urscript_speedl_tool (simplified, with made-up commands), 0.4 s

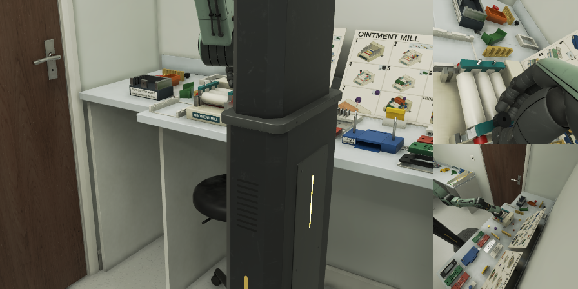R 60 409 1668, 0 100 0, -19 0 98, 20, tips 19 36 148, 31 76 150, 8 75 150, -14 49 80. Base. Camera 533, 0 35 94, 100 1 0

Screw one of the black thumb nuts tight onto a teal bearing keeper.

speedl(in_tool([0.002, -0.002, -0.001, -0.01, -0.01, 1.10]), a=5)
rq_move(248)
set_thumb([0.002, 0.014, -0.002])
set_index([-0.001, -0.007, -0.001])
set_middle([0.001, -0.009, -0.001])
set_ring([0.000, 0.000, -0.003])
set_base([0.000, 0.000, 0.000])
